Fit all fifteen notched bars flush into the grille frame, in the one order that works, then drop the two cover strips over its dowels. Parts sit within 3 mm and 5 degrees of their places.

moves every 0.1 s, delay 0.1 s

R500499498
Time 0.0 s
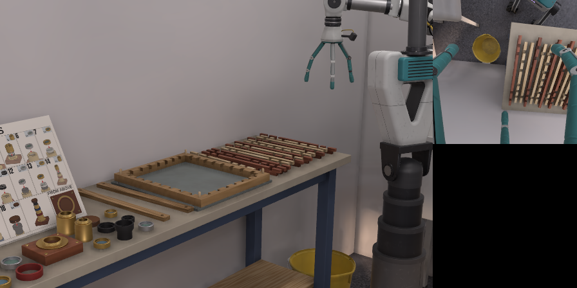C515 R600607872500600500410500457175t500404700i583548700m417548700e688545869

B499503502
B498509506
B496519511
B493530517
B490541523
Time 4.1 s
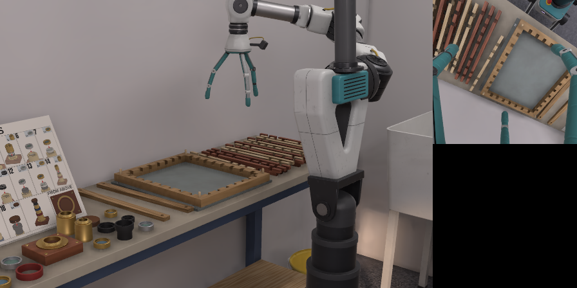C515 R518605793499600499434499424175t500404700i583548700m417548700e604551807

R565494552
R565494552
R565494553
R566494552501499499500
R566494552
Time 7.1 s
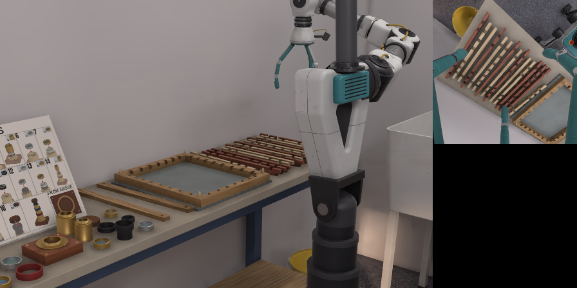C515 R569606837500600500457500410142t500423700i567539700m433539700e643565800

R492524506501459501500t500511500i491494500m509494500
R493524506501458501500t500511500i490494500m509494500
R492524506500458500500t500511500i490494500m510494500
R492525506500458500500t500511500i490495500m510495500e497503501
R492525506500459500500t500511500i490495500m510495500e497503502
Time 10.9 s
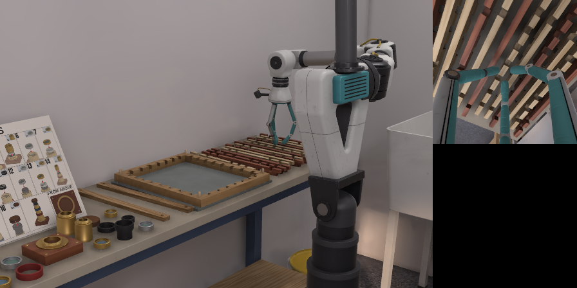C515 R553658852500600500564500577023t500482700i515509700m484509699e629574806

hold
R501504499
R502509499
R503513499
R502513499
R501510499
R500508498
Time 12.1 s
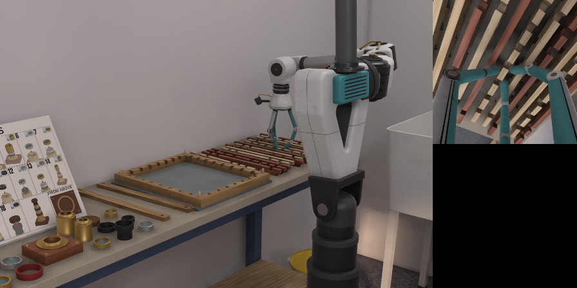C515 R554664852500600500564500577023t500483700i515509700m484509699e629576806

Rt500505500i495497500m504498500
hold
Rt500506500i495497500m504498500
Rt500502499i498499499m500499500
Rt500506498i494495497m505496498
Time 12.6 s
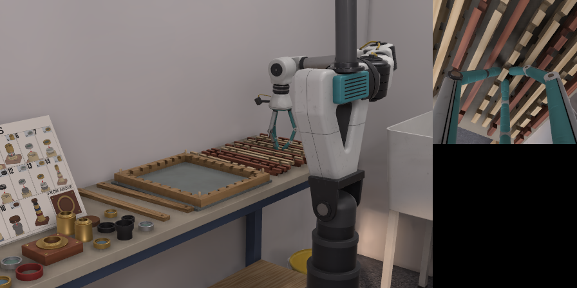C515 R554664852500600500564500577016t500486700i511508700m487508700e629576806

Rt500510496i489492495m510493496
Rt500513495i487490494m513491494
Ri491491496m509492496
R500497498t500512496i492492496m507493497e499496500
R500494498e499495500
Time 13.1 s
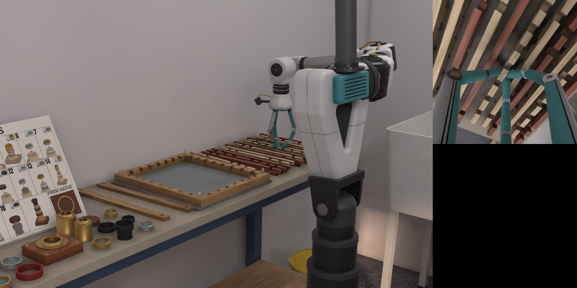C515 R554664852500600500564500577008t500487699i505507698m494507697e629576806

R500488498i493491496e498495501
R500482498
R500476499
R500471499
R501469499i493492497m507493497
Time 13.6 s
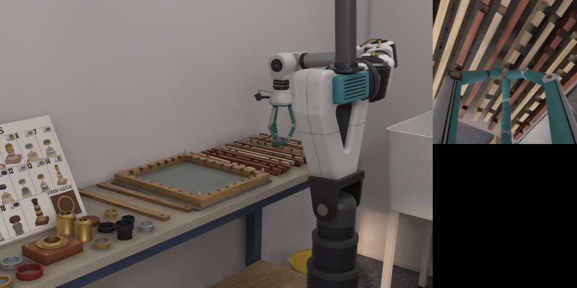C515 R553658853500600500564500577006t500488699i504507697m495507697e630573806

R501472498
R501478498
R500486498
hold
hold
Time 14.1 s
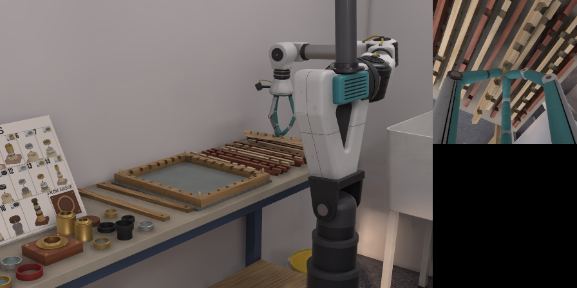C515 R554651852500600500564500577006t500489698i504507698m495507698e630572806

hold
R499500498502501498500
R499503497505501497500
R497509494511500493500
R496515493516500490500
R495519491520500487500
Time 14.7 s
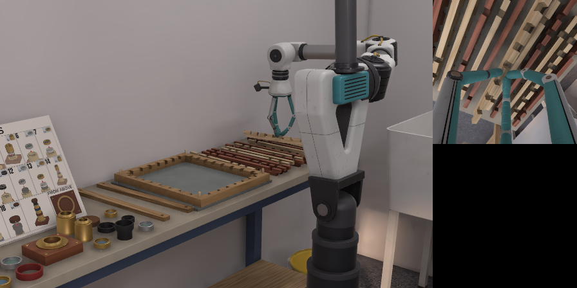C515 R553653852505599509564490576006t500489698i504507698m495507698e629571806

R494520492521500486500
R495517493518500488500
R496512494514500492500
R498509496
R500508497504500498500
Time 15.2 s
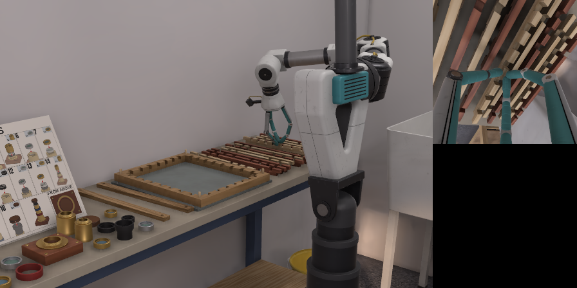C515 R553659852519594529561465571006t500489698i504507698m495507698e623571808

R500508498
R500507498t500507498i497494498m502495498
R500505498t500506498i498495498
Rt500506499m501496499
R500501499t500503499i501496499m499497499
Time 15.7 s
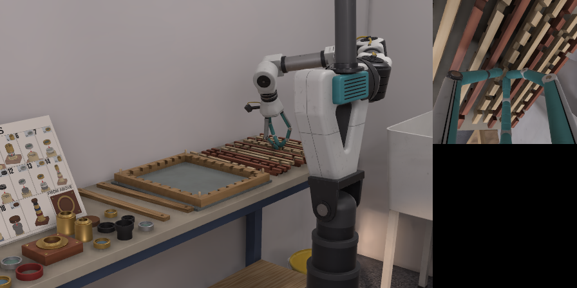C515 R553663851520593531561463570007t500488699i505507698m494507698e622572808

Rt500498500i507500501m494500501
R500499499t500494501i510502502m491502502
Rt500494501i510503502m491502502
Rt500494501m493502502
Ri502501500m498501500
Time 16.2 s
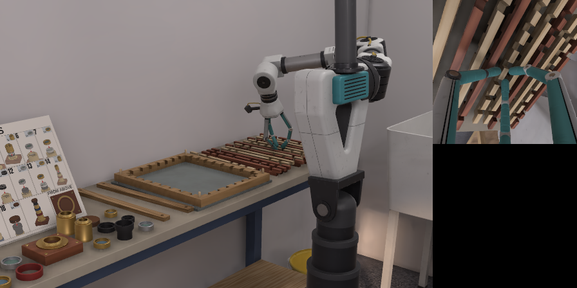C515 R553663852520593531561463570021t500484699i515509700m485508700e622572808

Rt500496501
R500498498t500496501
R500495498
R500492499
R501490500497500502500
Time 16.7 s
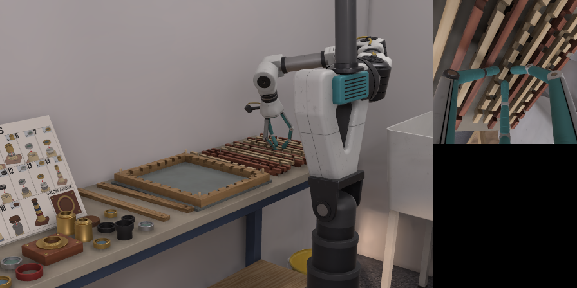C515 R553662851520593531561463570025t500480700i516509700m484509699e622572808

R502490502492500505500t500501500
R505490504483500511500t500502500
R507489507476500516500
R507490508476500516500
R505491506481500514500t500501499e511503497
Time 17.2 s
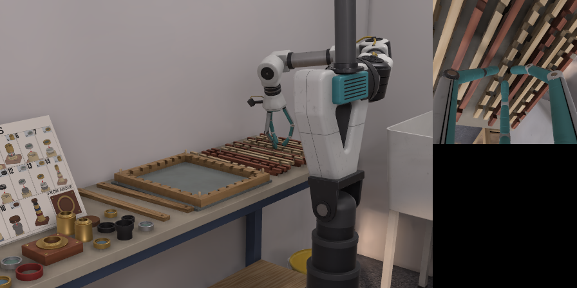C515 R554659852507599511564487575024t500481700i516509700m484509699e628573807

R502494503488500509500
hold
hold
hold
hold
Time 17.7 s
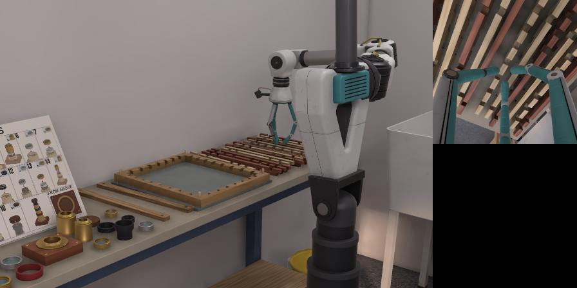C515 R553658852499600500565500576024t500482699i516509700m484509699e630573806

R501504499500499500500
R501509499
R501513499
R500513499501499499500
R500511498
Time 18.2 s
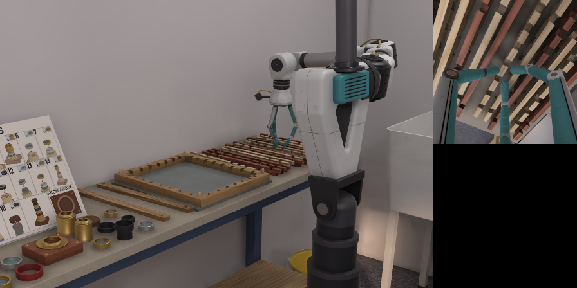C515 R554662853500600500564500577024t500482699i516509700m484509699e629574806

R500508498
R500505498500500500500
hold
R500501499
hold
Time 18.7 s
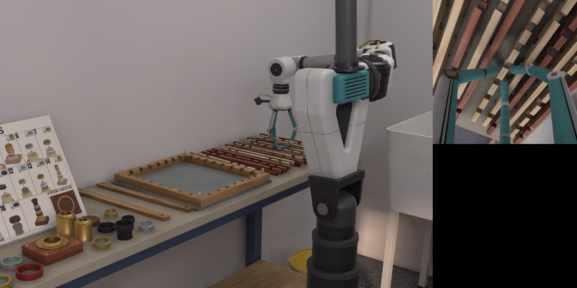C515 R554664853500600500564500577024t500482699i516509700m484509699e629575807

hold
Rt500502500i497498500m502499500
Rt500504500i495497500m504498500
R500498498m504498500
Rt500504500i495497500m504498500
Rt500499500i500499500m504497500
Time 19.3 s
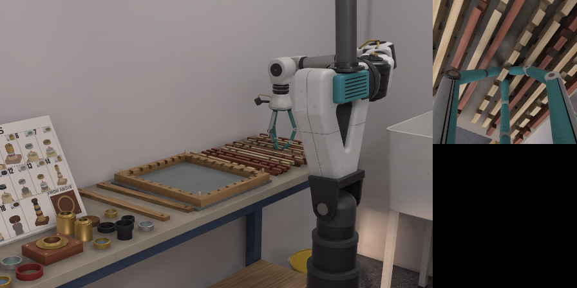C515 R554664853500600500564500577017t500485699i512507700m488508700e629575807

Rt500502499i497498498m502498499
Rt500507497i493495496m506496497
Rt500511497i487492495m511493495
Rt500511497m511492495
R500496498t500511497i493492497m507492497
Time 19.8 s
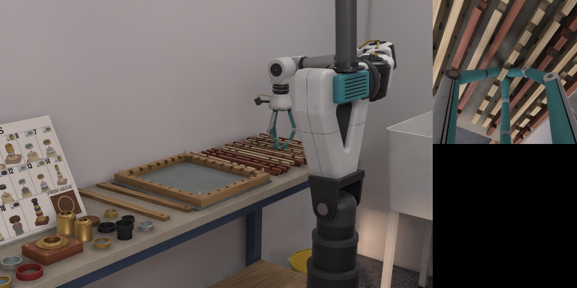C515 R554664853500600500564500577008t500485699i505506698m494506698e629575807

R500492498i492493496m507493496
R500485498
R500479499
R500473499
R500469499
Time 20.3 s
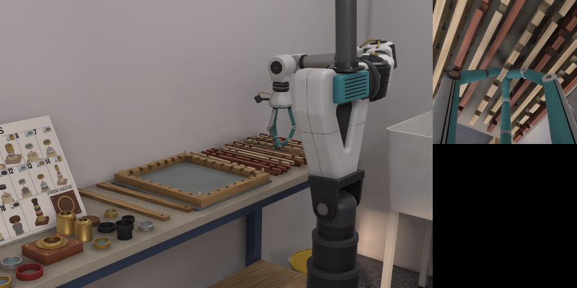C515 R554660853500600500564500577007t500485699i504506697m495506697e629574806

R500470498
R500474498
R500482498
hold
hold
